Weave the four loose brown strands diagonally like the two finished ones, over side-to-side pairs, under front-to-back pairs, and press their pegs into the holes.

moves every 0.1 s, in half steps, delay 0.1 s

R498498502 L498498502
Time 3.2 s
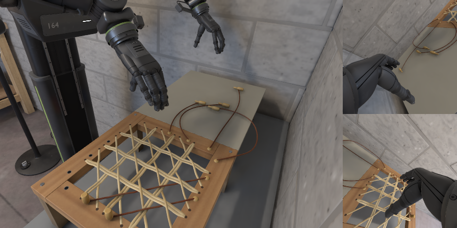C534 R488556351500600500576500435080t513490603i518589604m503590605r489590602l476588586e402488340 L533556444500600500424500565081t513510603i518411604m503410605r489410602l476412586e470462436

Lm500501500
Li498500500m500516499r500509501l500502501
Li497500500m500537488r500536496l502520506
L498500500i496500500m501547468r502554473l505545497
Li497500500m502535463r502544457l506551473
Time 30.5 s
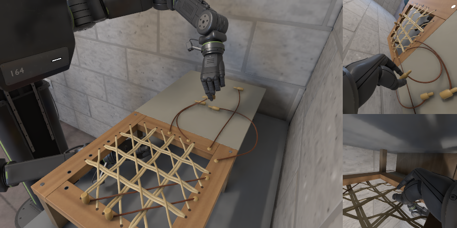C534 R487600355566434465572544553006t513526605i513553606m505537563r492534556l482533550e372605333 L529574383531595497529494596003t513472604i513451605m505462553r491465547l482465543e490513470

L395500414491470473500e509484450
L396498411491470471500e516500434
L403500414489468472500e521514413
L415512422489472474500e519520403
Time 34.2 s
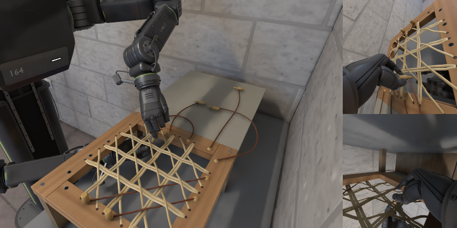C534 R487600356566433466572543555006t513526605i513553606m505537563r492534556l482533550e373604332 L491585354523597499485505599003t513472604i513451605m505462553r491465547l482465543e495520447

L501510506473470497500
L499508504473470497500
L499508504473470497500
L501508504473468497500
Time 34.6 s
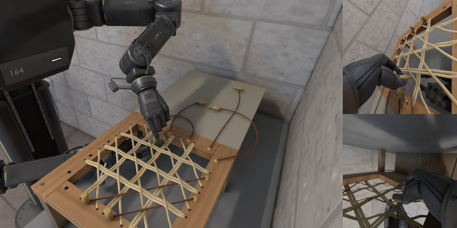C534 R487600356567433467571543555006t513526605i513553606m505537563r492534556l482533550e373604331 L492587355525596489468519593003t513472604i513451605m505462553r491465547l482465543e496528451

L501508504473468497500e499546506
L499510504475470496500
L498512498481480497500
L495514495
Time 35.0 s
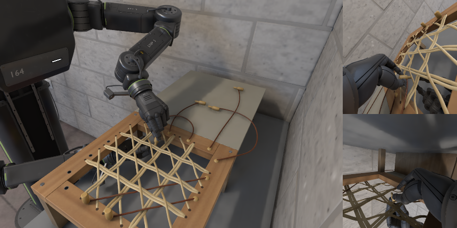C534 R487600356567433467571544555006t513526605i513553606m505537563r492534556l482533550e373605332 L492589355529593480453533582003t513472604i513451605m505462553r491465547l482465543e496536452

L495512495
hold
hold
hold
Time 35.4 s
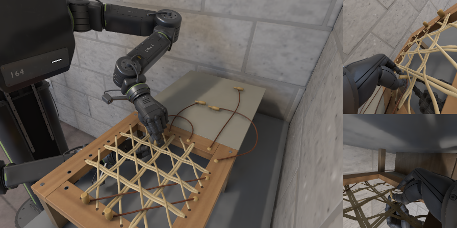C534 R487600356567433467571543555006t513526605i513553606m505537563r492534556l482533550e373605332 L492590354530593478451535580003t513472604i513451605m505462553r491465547l482465543e495539451

L498500500
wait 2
R505494493498498498500
R512488486
R515486483499498496500
R515488483
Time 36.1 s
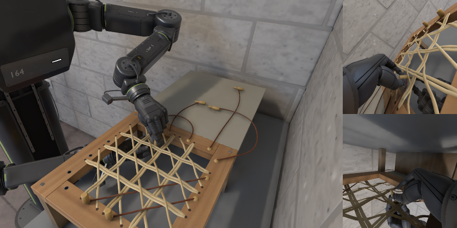C534 R488599355566433468571544555006t513526605i513553606m505537563r492534556l482533550e373605330 L492591354530593478452535580003t513472604i513451605m505462553r491465547l482465543e495540451

hold
R503496493
R500496498
Rt500504500i500496500
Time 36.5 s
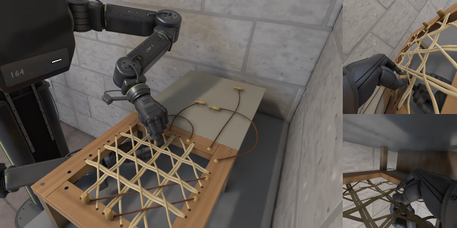C534 R490598353566432468571542556006t513526605i513553606m505537563r492534556l482533550e375604329 L492591354530593478452535580003t513472604i513451605m505462553r491465547l482465543e495540451

Rt500507500i501494500
Ri501494500
Rt500506500i501493500
Ri500497499
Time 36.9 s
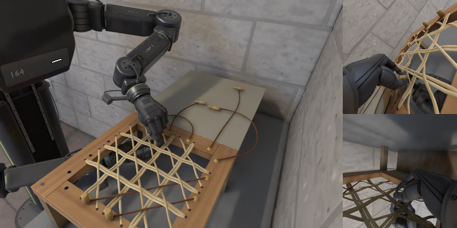C534 R490598353566432468571542556000t513531605i513548606m505537563r492534556l482533550e375604329 L492591354530593478452535580003t513472604i513451605m505462553r491465547l482465543e495540451

Rt500506498i501493498m500500499r500500499l501500499
Rt501510496i502490496m500500497r500500497l501500498
hold
Rt501511496i502488496m500500497l501500498
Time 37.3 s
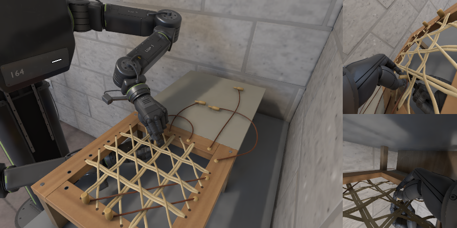C534 R490598353566432468571542556000t513532605i514547606m505537561r492534555l482533549e375604329 L492591354530593478452535580003t513472604i513451605m505462553r491465547l482465543e495540451

Rm500500497r500500498l501500498
Rr500500498
hold
Rm500500497r500500498l500500498
Rt501505498i501494498m500500499r500500499l500500499
Rt500501500i500501500m500500501r500500501l500500501
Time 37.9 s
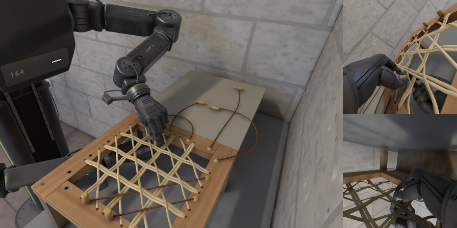C534 R490598353566432468571542556000t513532605i514546606m505537557r492534551l483533546e375604329 L492591354530593478452535580003t513472604i513451605m505462553r491465547l482465543e495540451

Rt500499500
Rt500499500i500501500
Rt500498500i500502500
Rt500497500i500503500
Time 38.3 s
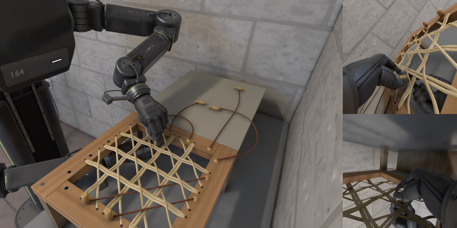C534 R490598353566432468571542556000t512531605i514548606m505537558r492534552l483533547e375604329 L492591354530593478452535580003t513472604i513451605m505462553r491465547l482465543e495540451

Rt500494500i499506499m500500502r500500501l500500501
Rt500496500i499504499m500499503r500500502
Rl500500502
Rm500500502r500500502
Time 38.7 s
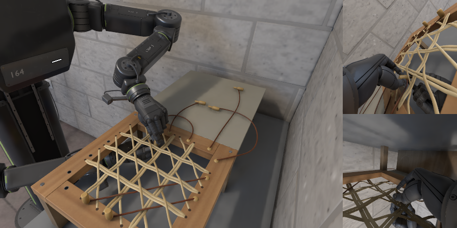C534 R490598353566432468571542556006t512526605i513553605m505537559r492534553l482533548e375604329 L492591354530593478452535580003t513472604i513451605m505462553r491465547l482465543e495540451

Rm500500502
Rl500500501
Rm500500501
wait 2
R500500500
R500500498498502500500t500504500i500498500
Rt500506500i500496500
Rt500506500i500495500
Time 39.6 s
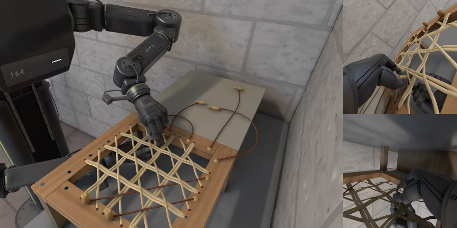C534 R490598352566432468572543555005t512527605i513553605m505536562r492534555l482533550e376604329 L492591354530593478452535580003t513472604i513451605m505462553r491465547l482465543e495540451

Rt500506500i500495500
Rt500506500i500495500
Rt500504499i500497500
Rt501506498i501495498
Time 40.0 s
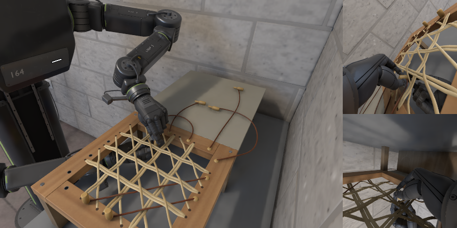C534 R490598352566432468572543555000t512532606i513549606m505536562r492534555l482533550e375604329 L492591354530593478452535580003t513472604i513451605m505462553r491465547l482465543e495540451

Rt501510496i502490496m500500497r500500498l500500498
Rl501500498
Rt501510496i502490496r500500497
Ri501490497m500500497l501500498
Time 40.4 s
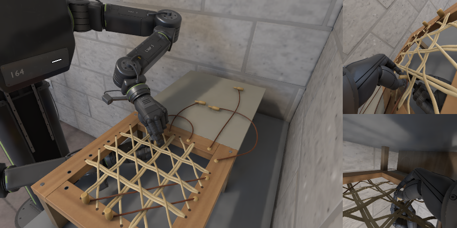C534 R490598352566432468572543555000t512533605i514548605m505536560r492534553l482533548e375604329 L492591354530593478452535580003t513472604i513451605m505462553r491465547l482465543e495540451

Rr500500498
hold
Rm500500497r500500498l500500498
hold
hold
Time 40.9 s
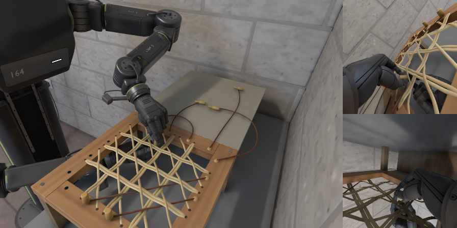C534 R490598352566432468572543555000t512533604i513548606m505536556r492533550l483533546e376604329 L492591354530593478452535580003t513472604i513451605m505462553r491465547l482465543e495540451

Rm500500498r500501498l500501498 Lt501492498m500500501r500499500
Lt501496499i501504499m500502503r500500501l501501502
Lt500501500i500498500m500501505r500501505l501502505
Rm500501499r499501499l500501499 Lt500502500i500496500m500501505r500502508l500501504
Lt500502500i499497500
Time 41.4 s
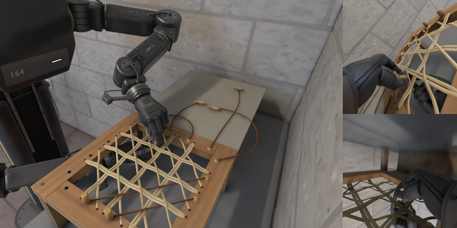C534 R490598352566432468572543555000t512533604i513548606m505537554r492534548l482534543e376604329 L492591354530593478452535580004t513473604i513449606m506463556r491466550l482467546e495540451

Lt500502500l500500501
R498506500501500504500 L496488503t500504500i499497500m500500502l500500501
R496518501499500514500t502510497r500501499l500501500 L496470511i500498500l500500501
R496526499500502520500 L490462500507504505500t500502500m500500502l500500501
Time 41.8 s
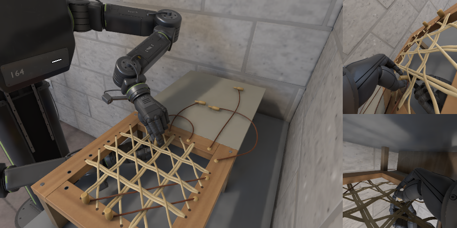C534 R490598352566433468571544555000t512533604i513548606m505538553r491535548l482535543e375604329 L492590354530593478451535580008t513476604i513446606m506464559r491467555l482467548e496539451

R491526496502504520500e477504531 L479470473516514511500m500500502l501500501
R485520486508510513500e475504531 L467484443525522516500
R477512472517518503500e475504531 L460492426530528519500m500500502l501500501
R470506459524526496500 L463494434526524518500
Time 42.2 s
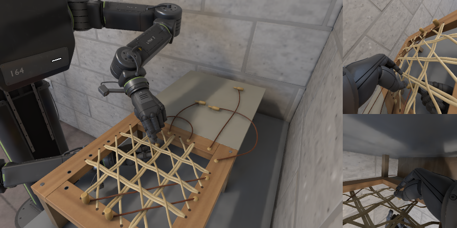C534 R489603351572440464568550553000t513533605i513548606m505538553r492536547l482535543e372605333 L488586350523596484456525586010t512477604i513445606m506464562r491466555l482467549e496534447

R465500454527532491500 L476494458517516513500
R468494461524528489500
R479486473516520487500
R490478488507510482500
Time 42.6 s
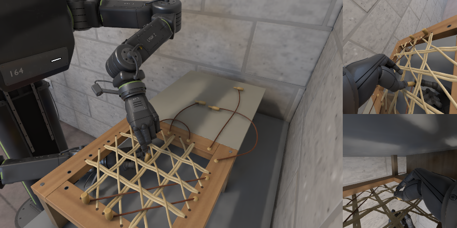C534 R484603343562444445578539548000t513533605i513548606m505538553r492536547l482535543e367606339 L484585343515599492463513592010t512477604i513445606m506464563r491466555l482467549e496529437

R497472494500504478500
R498474498498502478500
R498482500
hold
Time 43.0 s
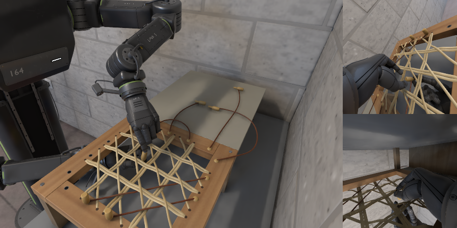C534 R483599342554438443584530546000t513533605i513548606m505538553r492536547l482535543e369606337 L484585343515599492463513592010t512477604i513445606m506464563r491466555l482467549e496528437

hold
hold
hold
L498510498500500498500
L497520496500502498500
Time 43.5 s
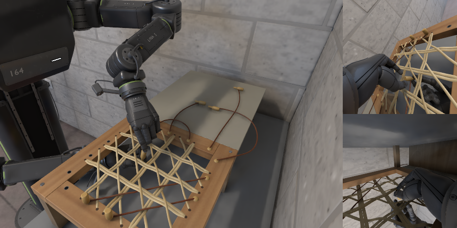C534 R483598342552437443584528546000t513533605i513548606m505538553r492536547l482535543e370606336 L484585343515599492463513592010t512477604i513445606m506464563r491466555l482467549e496529437

L497526496
L497524496
L498516498
hold
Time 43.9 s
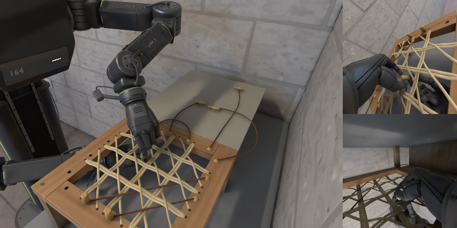C534 R483598342553437443584528546000t513533605i513548606m505538553r492536547l482535543e370606336 L484589342516598492464513592010t512477604i513445606m506464563r491466555l482467549e495531437

L498502500
Lt500498500i500504500
Lt500496500i500506500
L498500500t500496500i500506500
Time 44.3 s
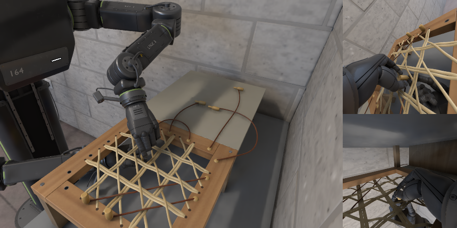C534 R483598342553437443584528546000t513533605i513548606m505538553r492536547l482535543e370606336 L484590342516598492464513592008t513476604i513447606m506464563r491466555l482467549e495532436

Lt500496500i501506500
Lt500496500
Lt500497499i501505498m500500499
Lt501493498i502509497m500500498r500499498l500500499
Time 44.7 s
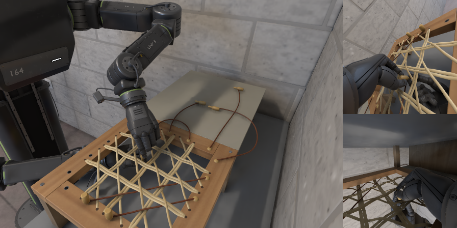C534 R483598342553437443584528546000t513533605i513548606m505538553r492536547l482535543e370606336 L484590342516598492464514592004t512473605i513451606m506464563r491466555l482467549e495532436

Lt501492497i502510496m500500497r500500497l500500498
Lt501490497m500500497
Li501510497m500500497r500500498l501500498
Lm500500497r500500498l501500498
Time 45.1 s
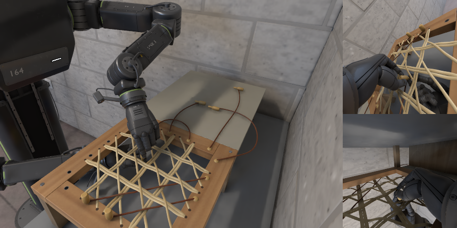C534 R483598342553437443584528546000t513533605i513548606m505538553r492536547l482535543e370606336 L484590342516598492464514592003t513473604i514452606m506463559r491466553l482467548e495532436

Rt501510497i502489496 Lr500500498
Lt501491498m500500497r500500498l500500498
hold
Lm500500497r500500498l500500498
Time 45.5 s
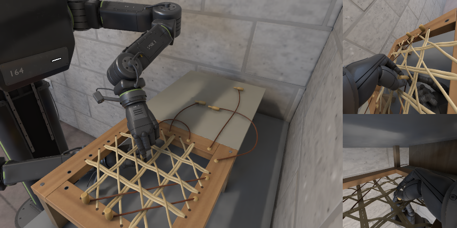C534 R483598342553437443584528546000t513533605i514547606m505538553r492536547l482535543e370606336 L484590342516598492464514592003t513473604i514452606m506463556r492467551l482467545e495532436

hold
hold
Rt501505498i501495498 Lm500499499r500499499l500499499
Rt500499500i500499500
Ri500501500
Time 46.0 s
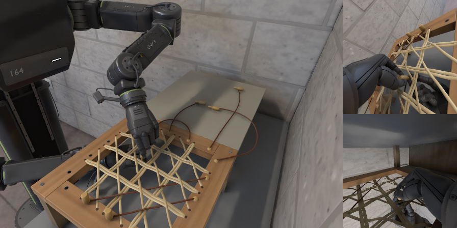C534 R483598342553437443584528546000t513532605i514548606m505538553r492536547l482535543e370606336 L484590342516598492464514592003t513473604i514452606m506463553r492466549l482466543e495532436

Rt500499500i500502500
Rt500498500i500502500 Lr500499499l500499499
Rt500497500i499503500
Rt500495500i499504500m500500502r500500502l500498502
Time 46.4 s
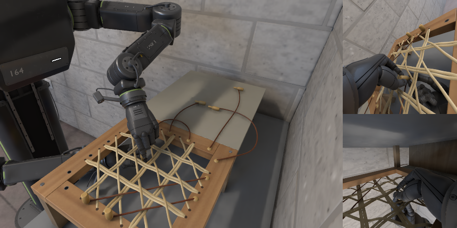C534 R483598342553437443584528546001t513530605i514550606m505538553r492536547l482535543e370606336 L484590342516598492464513592003t513473605i514452606m506462553r492465548l482465543e495532436

Ri499502500m500499506r500499503l500499502
Rt500498500m500500504r500498506l500498505 Lr500499499
Rm500500502l500500503
R491502506498500502500t500499499i500501499m500500502r500500503l500500502 L498486502
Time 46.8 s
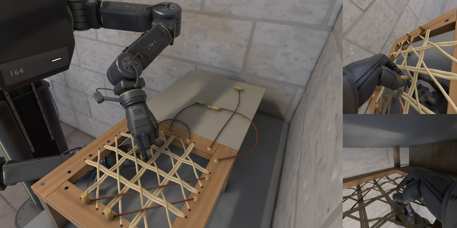C534 R483598342553437443584528546006t512526605i513553606m506537558r492534552l482533547e370606336 L484590342516598492464513592003t513473605i514452606m506462553r492464547l482465542e495532436

R480510514499500506500r500500502l501500501 L501462506
R455518531498500511500i500501500r500500502l500500501 L500444510e500460512
R424526551496500511500m500500502l500500501 L495438515498500500500
R411524559494500509500l500500501 L482450524496498503500
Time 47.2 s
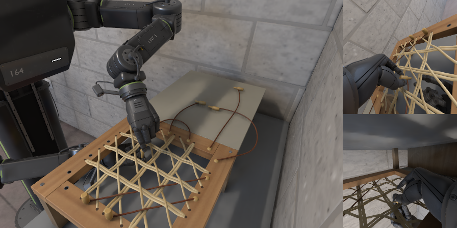C534 R479600345555439443583532546007t512525604i513554605m506537559r492534554l482534548e367606338 L485585343516598492464514592003t513473605i514452606m506462553r492464547l482465542e496529437

R422520551493500507500m500500502r500500501 L464470535493498505500
R450512536 L449486544489498506500
R475506517m500500502l501500501 L442496549487498508500
L446520538487498506500
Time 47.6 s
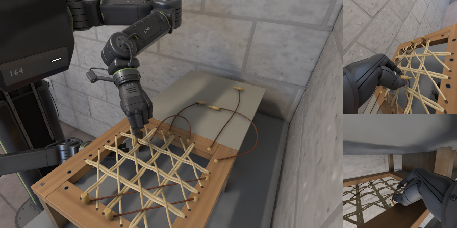C534 R468603353558439445581537545007t512525604i513554606m506537561r492534555l482533549e356606341 L479580349513598487463517591003t513473605i514452606m506462553r492464547l482465542e496526442

R496500503 L457560518e501552508
Rl500499501 L469584500496500503500e499556486
L477580488
L485556486
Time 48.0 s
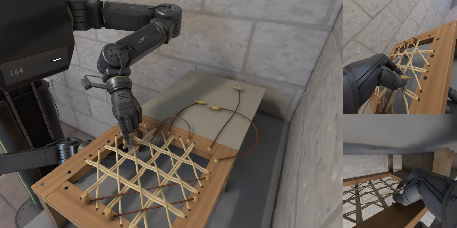C534 R467604353558439445581537545007t512525604i513554606m506537563r492534556l482533550e355606341 L472589351511598483462520590003t513473605i514452606m506462553r492464547l482465542e496534445

L492530491
L495512497
Lt501490497i502511496
hold
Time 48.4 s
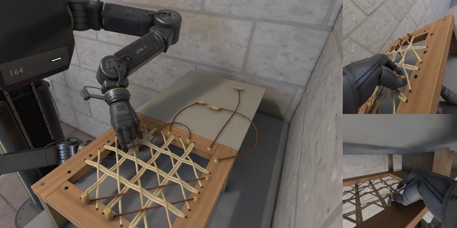C534 R467604353557439445582537545007t512525604i513554606m506537563r492534556l482532551e355605341 L471594350511598483462520590003t513473605i514452606m506462553r492464547l482465542e496538442

hold
R496498501 L498498500496500501500
L500498500492500501500
hold
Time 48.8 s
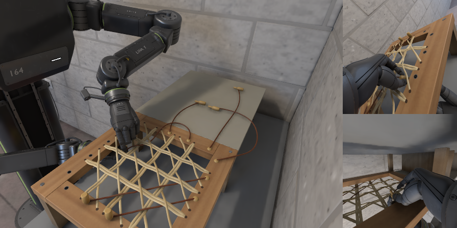C534 R467604353557439445582537545007t512525604i513554606m506537563r492534556l482532551e355605341 L471594350510598482462521590003t513473604i514452606m506462553r492464547l482465542e496539442

hold
hold
hold
R504494491
R509490482498500498500
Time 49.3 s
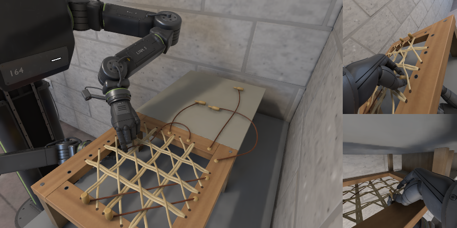C534 R467604353557439445582537545007t512525604i513554606m506537563r492534556l482532551e355605341 L471594350510597480461523589003t513473604i514452606m506462553r492464547l482465542e495540444

R512488477
R512490477t500501501i500496500
R509492484500500498500t500504501i500494500
Rt500504500i501494500
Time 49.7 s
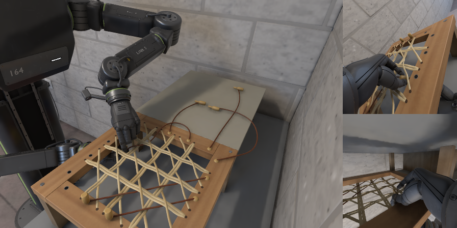C534 R469602350557438446582537544007t512525604i513553606m506537563r492534556l482532551e356605339 L471594350510597480461523589003t513473604i514452606m506462553r492464547l482465542e495540444

Rt500506500i501493500
Rt500506500i501494500
Rt500505500i501494499
Rt501504498i501494498m500500499l500500499
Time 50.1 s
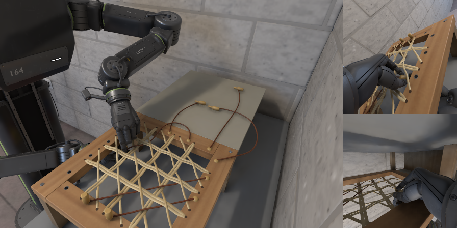C534 R469602349557438446582536544000t512530605i514547606m506537563r492534556l482532551e357605339 L471594350510597480461523589003t513473604i514452606m506462553r492464547l482465542e495540444

Rt501508496i502490496m500500498r500500498l500500498
Rt501510496i502489496m500500497l501500498
Rm500500497r500500497l501501498
Rm500500497l501501498
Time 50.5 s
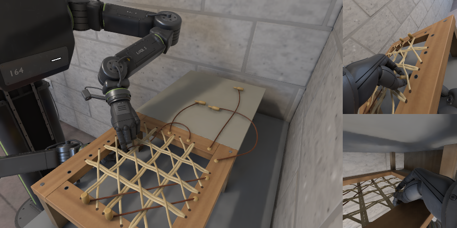C534 R470602349557438446582536544000t513531604i515545606m506537561r492534554l482532549e357605339 L471594350510597480461523589003t513473604i515452606m506462553r492464547l482465542e495540444

Rt501505498i500495498m500500499r500500499l500500499
Rt500499500i500500499m500500502r500500501l500499501
Ri500501500
Rt500498500i500501500l500500501
